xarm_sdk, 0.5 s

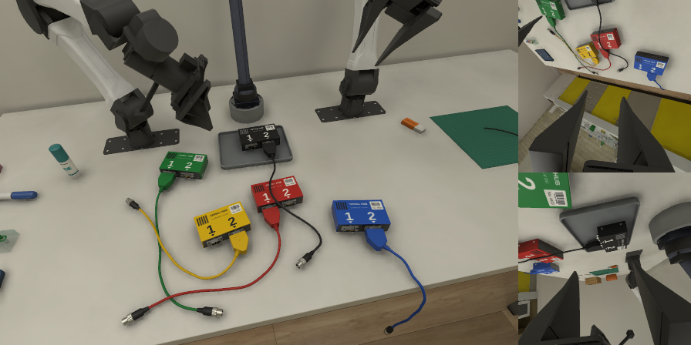R 157 -112 118, 1 72 -69, -100 1 0, 72. L 255 192 272, 33 -58 -74, 49 78 -38, 44. Camera 706 -84 499, -67 11 -73, 19 98 -3
right.set_servo_cartesian([156.8, -112.4, 117.6, 179.9, 46.4, -90.6])
right.set_gripper_position(819)
left.set_servo_cartesian([255.5, 191.9, 272.1, -152.6, 33.2, 163.4])
left.set_gripper_position(500)

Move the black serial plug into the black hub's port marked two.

right.set_servo_cartesian([156.7, -112.5, 117.4, 180.0, 46.4, -90.5])
left.set_servo_cartesian([255.1, 197.3, 277.6, -155.0, 35.4, 163.2])
left.set_gripper_position(499)
